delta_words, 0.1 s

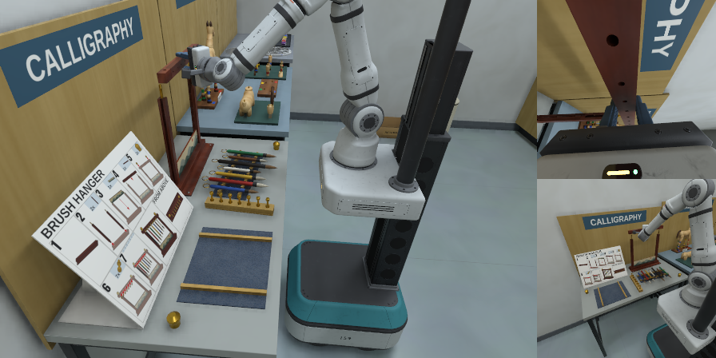R -268 290 1082, -74 3 67, -3 -100 0, 28. Base. Camera 687, 1 56 83, 100 -2 0

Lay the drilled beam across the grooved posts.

R left 19 down 5 away 9 tipaway 1 tipleft 1 close 28 B500500500
